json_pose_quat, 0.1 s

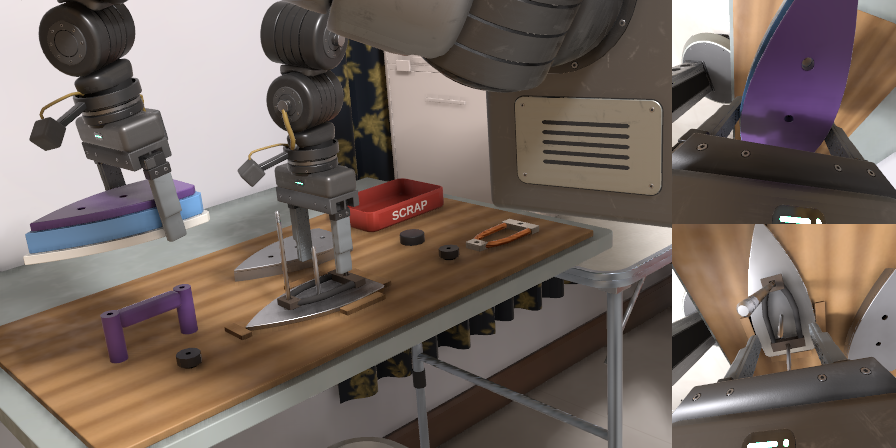R 478 6 846, 0 0 -100, 98 -19 0, 68. L 527 234 966, -3 -13 -99, 98 -19 0, 103. Base. Camera -222 796 1237, 62 -72 -31, -78 -62 -10
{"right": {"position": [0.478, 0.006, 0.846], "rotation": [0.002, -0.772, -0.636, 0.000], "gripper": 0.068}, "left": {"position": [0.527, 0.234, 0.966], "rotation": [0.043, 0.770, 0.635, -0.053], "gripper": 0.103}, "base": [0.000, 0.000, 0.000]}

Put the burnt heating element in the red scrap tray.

{"right": {"position": [0.478, 0.006, 0.820], "rotation": [0.002, -0.772, -0.636, -0.001]}, "left": {"gripper": 0.093}}
